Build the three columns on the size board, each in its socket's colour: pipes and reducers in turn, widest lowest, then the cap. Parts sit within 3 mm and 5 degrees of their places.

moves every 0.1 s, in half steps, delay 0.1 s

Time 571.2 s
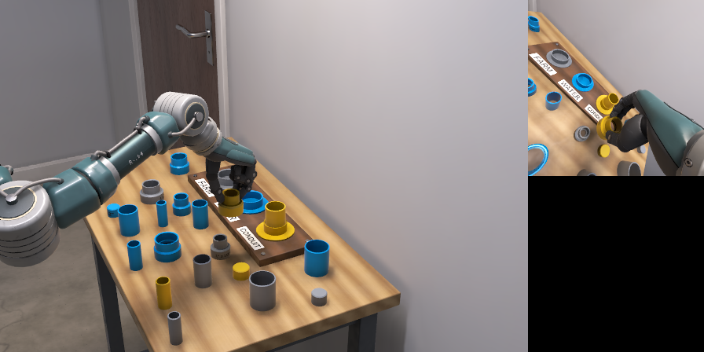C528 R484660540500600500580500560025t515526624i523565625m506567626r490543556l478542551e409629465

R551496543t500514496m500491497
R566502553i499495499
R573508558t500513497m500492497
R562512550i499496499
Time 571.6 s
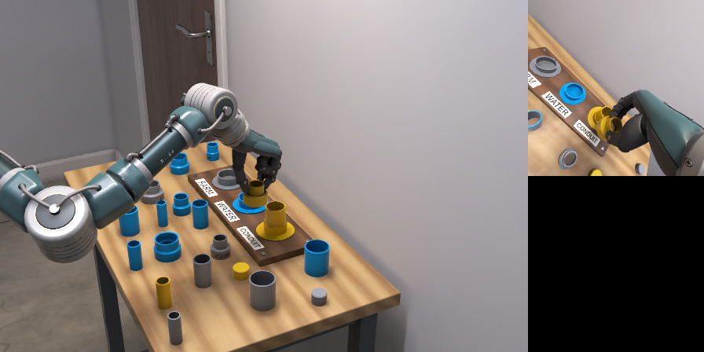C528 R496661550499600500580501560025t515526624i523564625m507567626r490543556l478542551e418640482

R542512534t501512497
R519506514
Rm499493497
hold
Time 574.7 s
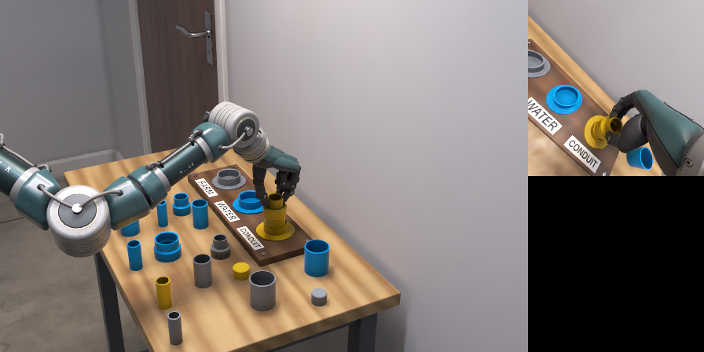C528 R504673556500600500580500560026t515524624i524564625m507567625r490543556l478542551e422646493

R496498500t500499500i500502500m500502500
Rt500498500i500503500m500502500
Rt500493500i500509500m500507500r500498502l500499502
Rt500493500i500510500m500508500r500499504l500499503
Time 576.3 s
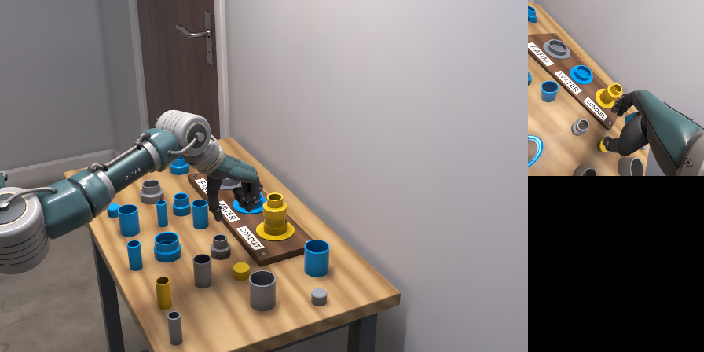C528 R483667534501600500580499560048t515515624i524578625m507579625r490540566l478539560e406631463

R438516434
R429518421
R424520416
R423520419
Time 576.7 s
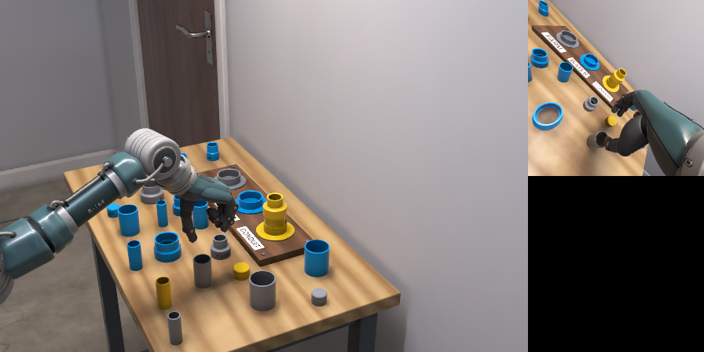C528 R470670521501600500580499560048t515515624i524578625m507579625r490540566l478539560e391645458

R424520421
R432518430498500501500
R447516445
R465510467
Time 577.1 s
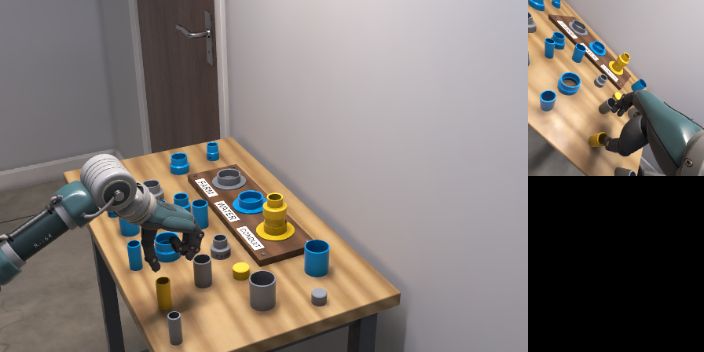C528 R456674505501600500580499560048t515515624i524578625m507579625r490540566l478539560e370657456

R485506485
hold
hold
hold
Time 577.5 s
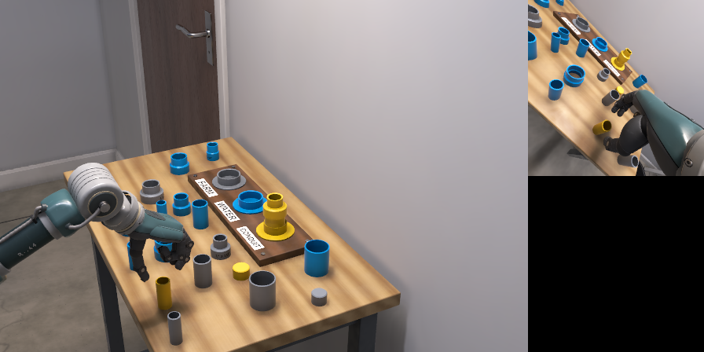C528 R453676501500600500580500560048t515515624i524578625m507579625r490540566l478539560e364659456

hold
R499498503
R500498504
hold
R499500503
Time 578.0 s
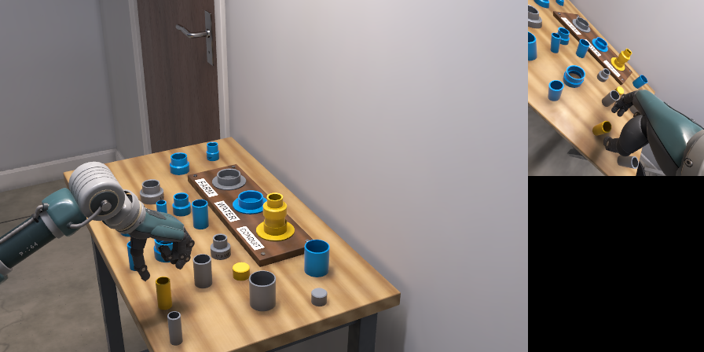C528 R453676502500600500580500560048t515515624i524578625m507579625r490540566l478539560e365659456

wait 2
R498520501t500506500i500495500m500494500
R498538501t500511500i500489500m500489500
R498546501t500512500i500489500m500488500
R498540501t500510500i500489500m500488500
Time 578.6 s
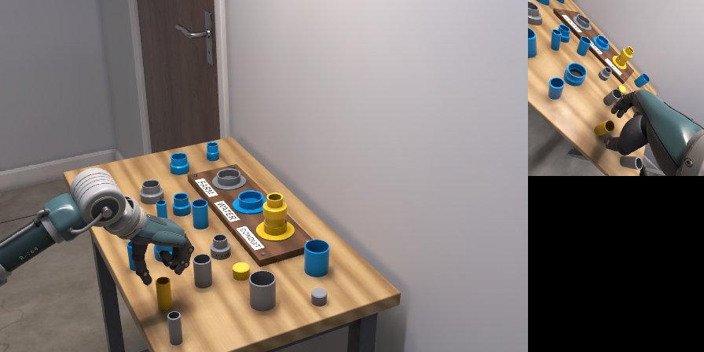C528 R453680502500600500580500560038t515520624i524573625m507573626r490540566l478539560e364660457

R499524503t500508500i500496500m500494500
Rt500502500i500496500m500496499
R498500501t501504499i499499500m499497499
Rt502515495i498493498m499492496r500500497l501500498
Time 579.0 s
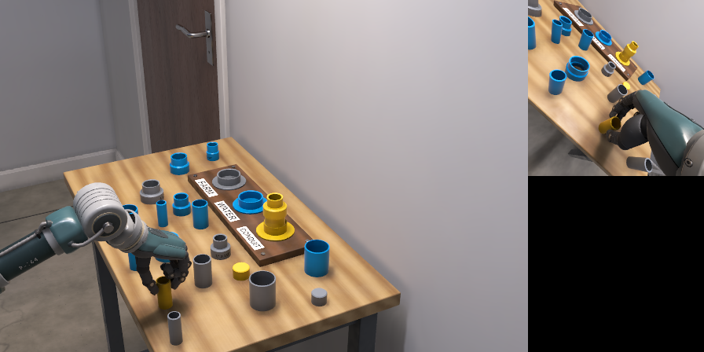C528 R453685502500600500580500560021t515528625i524564625m507564626r490540566l478539560e362661458

Rt503525491i498489496m499488495
Rt502523492r500500497l501500497
Ri499487496m500487495r500500497
Ri498488496m500488495r500500497l501500498
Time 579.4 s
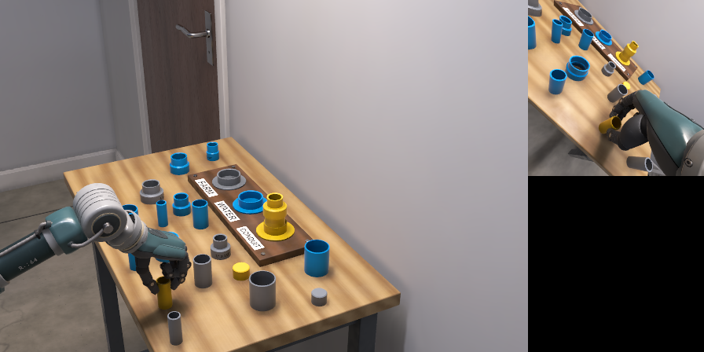C528 R453685502500600500580500560017t515531624i524563625m506562625r490540563l479539557e362661458

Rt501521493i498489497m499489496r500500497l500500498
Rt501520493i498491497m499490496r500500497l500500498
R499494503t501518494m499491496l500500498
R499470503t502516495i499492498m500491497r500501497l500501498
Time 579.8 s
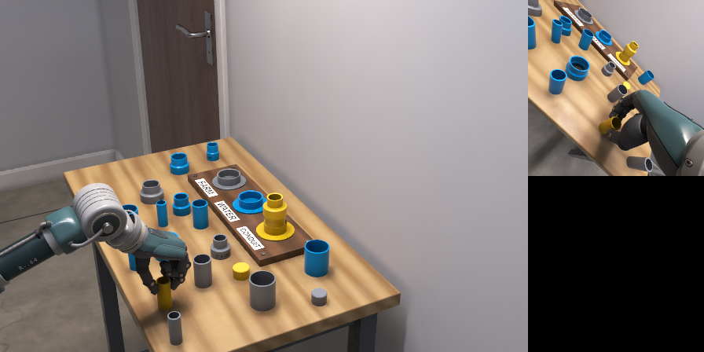C528 R453685502500600500580500560017t515530624i524563625m506562625r490540560l479540555e362661458

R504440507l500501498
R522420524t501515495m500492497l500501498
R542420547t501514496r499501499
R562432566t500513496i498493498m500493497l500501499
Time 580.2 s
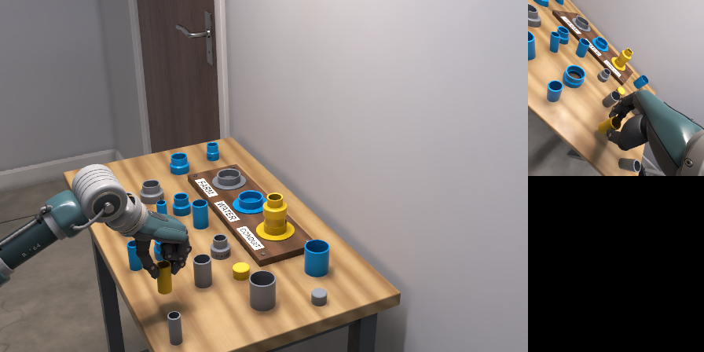C528 R455675504500600500580500560017t515530624i524563625m506562626r490541557l479541552e368658457

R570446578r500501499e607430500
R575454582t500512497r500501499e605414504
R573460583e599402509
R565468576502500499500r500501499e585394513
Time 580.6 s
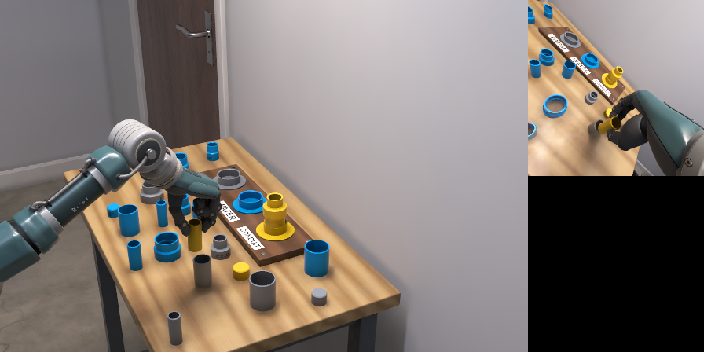C528 R469663519500600499580501560018t515530624i524563625m506562626r490542556l478542551e390644457

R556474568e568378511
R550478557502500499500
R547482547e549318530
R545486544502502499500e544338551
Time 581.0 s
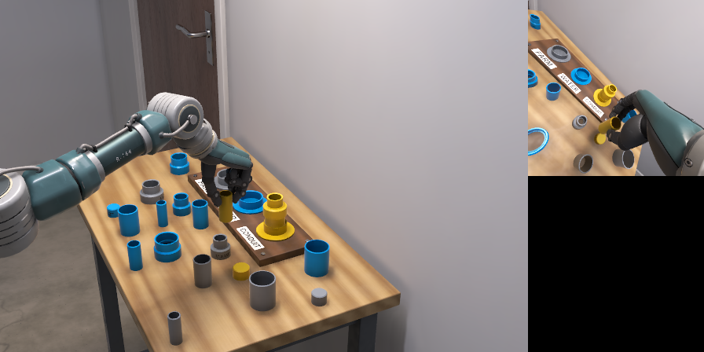C528 R482657533500600499580501560018t514529624i524563625m506562625r490543556l478542551e406616459

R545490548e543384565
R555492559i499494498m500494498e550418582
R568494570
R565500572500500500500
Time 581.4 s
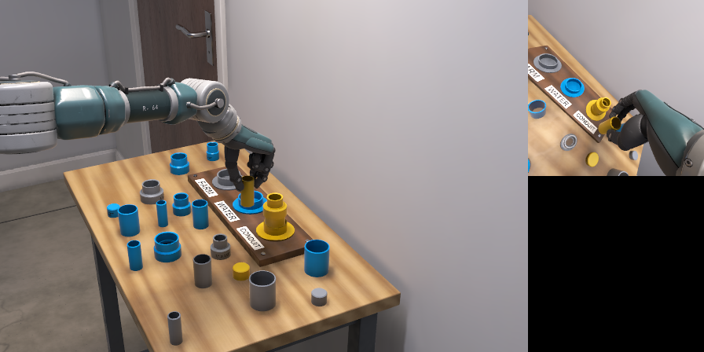C528 R493654543500600500580500560018t514529624i524563625m506562625r490543556l478542551e415588473

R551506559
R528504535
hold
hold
